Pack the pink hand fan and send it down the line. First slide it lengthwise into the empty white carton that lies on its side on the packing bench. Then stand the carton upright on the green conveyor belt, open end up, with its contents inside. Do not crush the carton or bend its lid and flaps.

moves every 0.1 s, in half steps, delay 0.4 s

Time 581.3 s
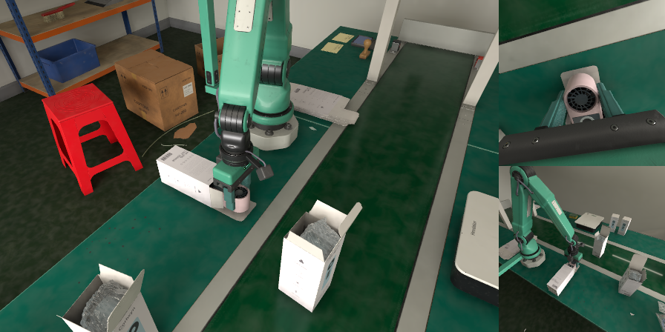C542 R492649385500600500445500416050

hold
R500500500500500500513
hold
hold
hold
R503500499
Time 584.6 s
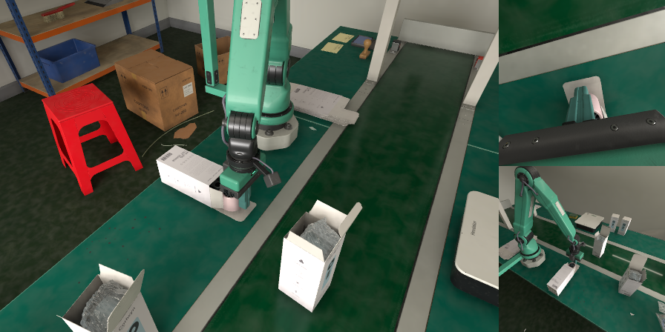C542 R492651385500600500445500416000

R484500509
hold
hold
hold
R502484501
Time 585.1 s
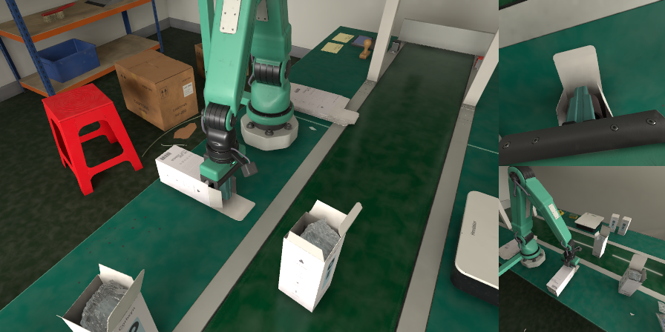C542 R484651390500600500445500416000

R503466499
R506438496
R506416496500500500540
R503398499500500500540
R492396506500500500540
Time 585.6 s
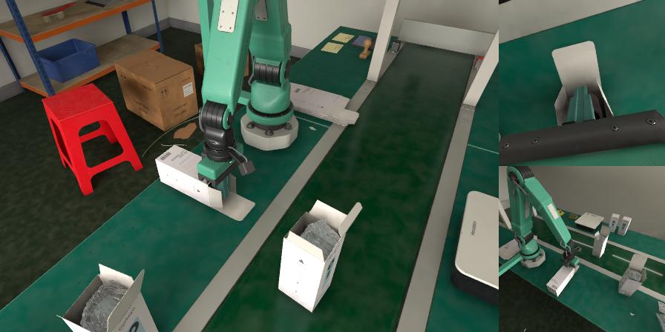C542 R484648390500600500445500416000

R467430520500500500540
R445472536500500500540
R442504539503500499540
R452514534503500499531
R469512521
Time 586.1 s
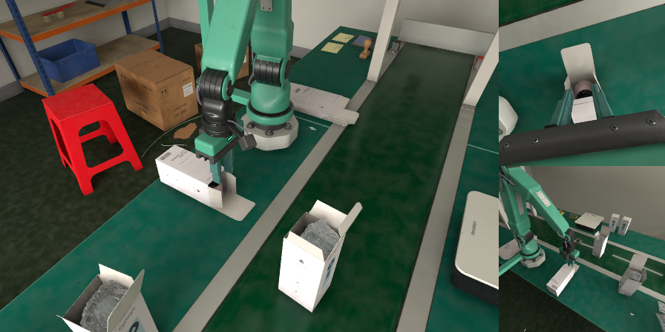C542 R483631391500600499445499416050

R483508511500500500500
hold
hold
R500500500
hold
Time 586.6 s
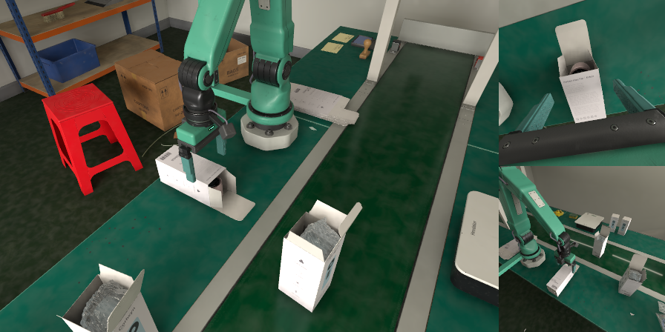C542 R474632396500600500445500416102

R500510500500500500497
R500528500
R499556502500500500496
R497582501500500500497
R497592503
R497584503500500500497
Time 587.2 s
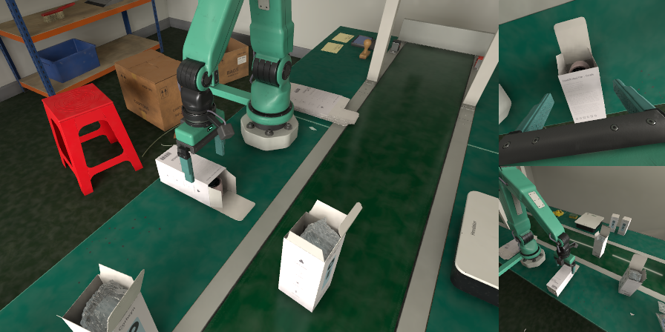C542 R474635396500600500445500416098

R499562504
R499534502499500502497
hold
R500504500500500500497
R500502500500500500500
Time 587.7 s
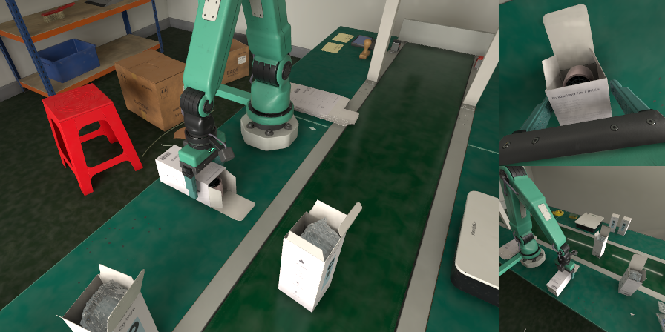C542 R473649397500600500445501416093

R500500500500500500497
hold
R500500500500500500497
hold
R500500500500500500497
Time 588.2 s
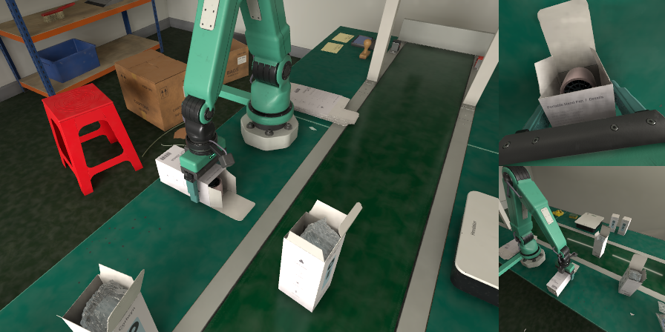C542 R473651397500600500445500416084

hold
R500500500500500500497
hold
R500500500500500500497
hold
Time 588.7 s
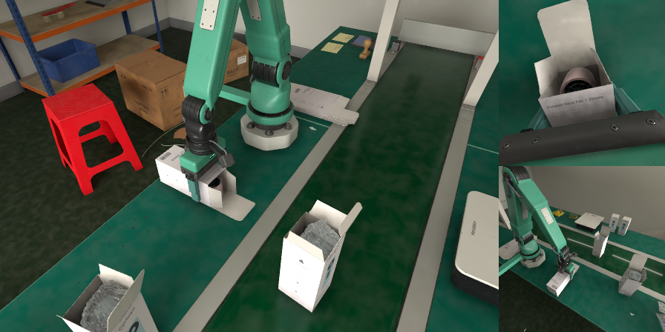C542 R473651397500600500445500416078

R500500500500500500497
hold
R500500500500500500497
hold
hold
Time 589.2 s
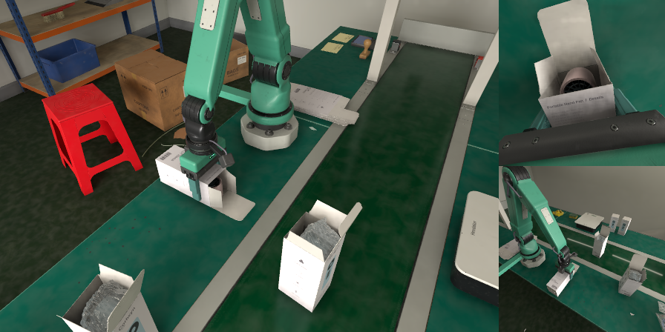C542 R473651397500600500445500416070

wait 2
R510486497497502501500
R522468493497504501500
R543444485492508504500
R566426481490512505500
R584414477485516505500
R598410475482516504500
R607410472478518501500
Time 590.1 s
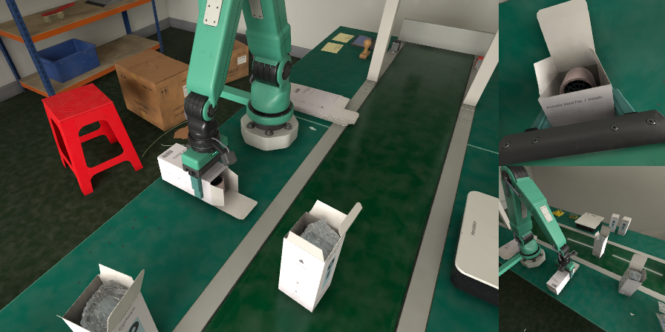C542 R476647396499600499444498417069

R614414470475518500500
R620418466470518496500
R624424461467516491500
R628432456465514486500
R629440452462514480500
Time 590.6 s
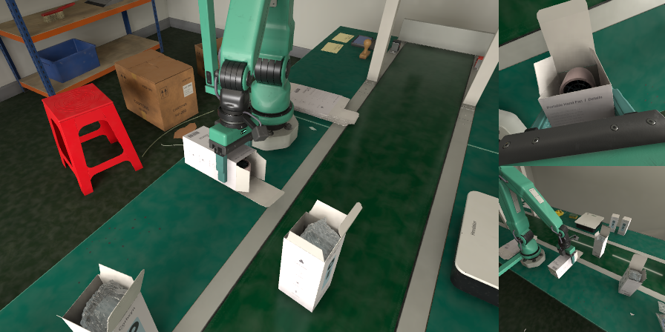C542 R497628390496599484434485427069

R627452447459512477500
R621462445459510473500
R612474440459510471500
R607482438462508470500
R596490436463508468500
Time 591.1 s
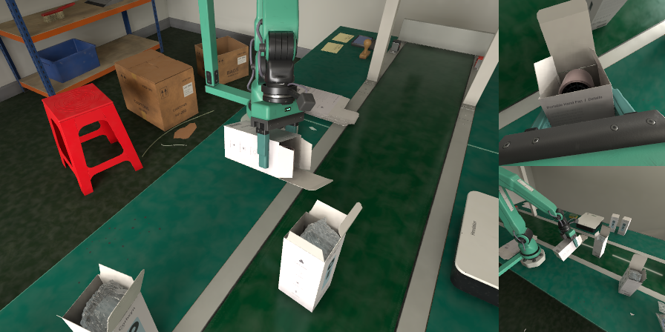C542 R521616381503591459425476439069

R590494436463506468500
R584500436463504468500
R580502435463504468500
R573506437463504468500
R568508439463502468500
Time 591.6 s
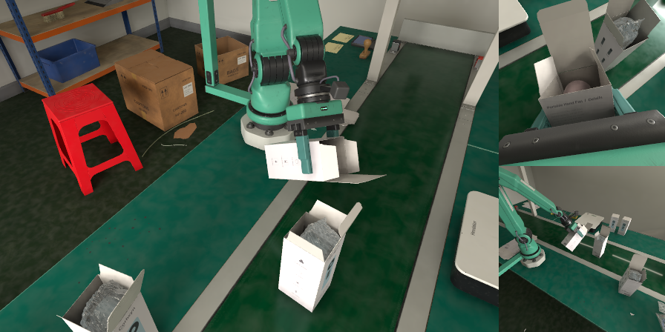C542 R539614370517577438417477449069

R560510443463502468500
R556510448464502468500
R549510456464502468500
R543510462463500468500
R536510475463500468500
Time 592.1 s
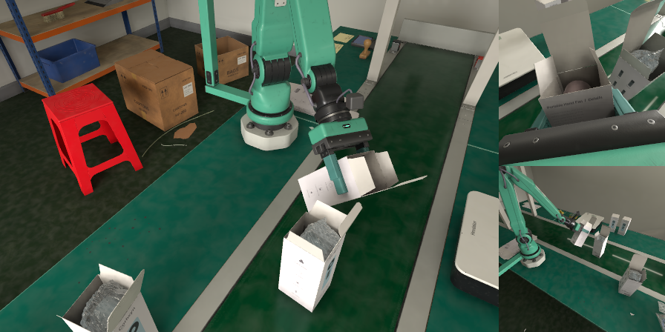C542 R553615358530554421412484456069

R529510485462498470500
R520508498464498470500
R514508507465498473500
R509506512472498477500
R504504512478498484500
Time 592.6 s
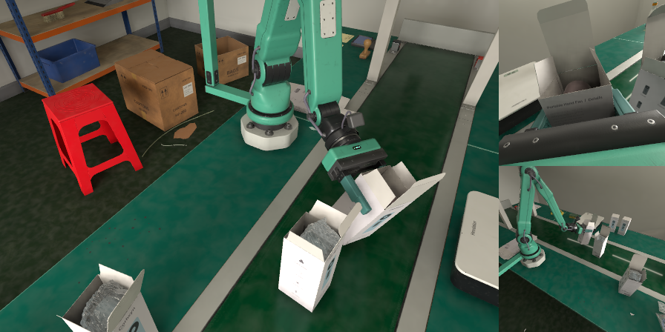C542 R562617350538524411409494459069

hold
R501500504493500495500
hold
R500500500498500499500
hold
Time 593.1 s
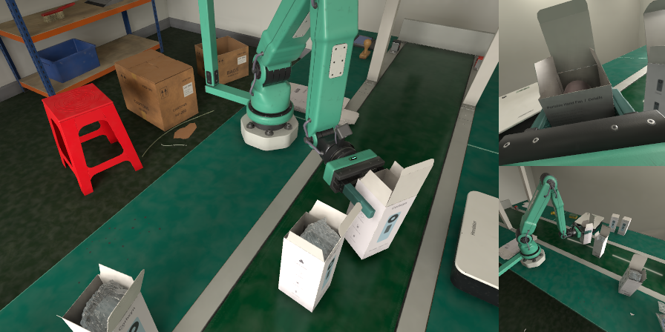C542 R564619352541501409409500459069

hold
hold
R500508500
R500516500
R500522500
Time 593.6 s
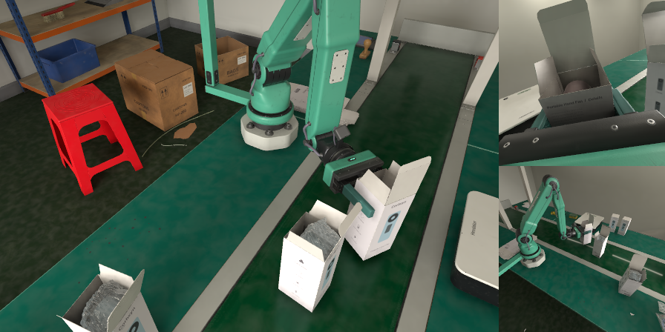C542 R564619352541500409409500459069

R500522500
R500516500
R500508500500500500529
hold
hold
hold
